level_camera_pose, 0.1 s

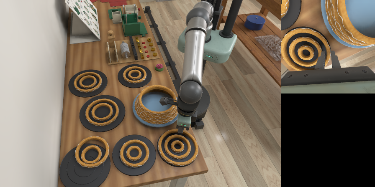R 165 765 488, -1 100 1, 22 0 97, 17. Camera 1621, 0 75 67, 100 0 0
R541691372499600501522500597017

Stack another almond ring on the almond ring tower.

R541692372499600501523500597017
